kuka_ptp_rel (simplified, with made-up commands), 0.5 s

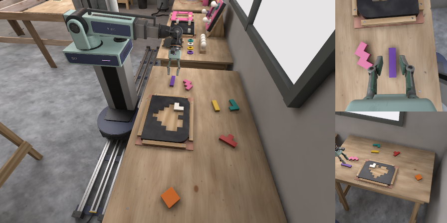R joints -94 85 40 50 -33 -88 98, 138 543 75, 55 -1 -84, -3 -100 0, 43. Torso joints 647. Camera 977 604 642, -67 -8 -74, -11 99 0

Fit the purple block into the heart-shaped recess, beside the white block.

PTP_REL {A1 -0.23, A2 -0.52, A3 0.1, A4 0.0, A5 0.00, A6 0.32, A7 0.48}
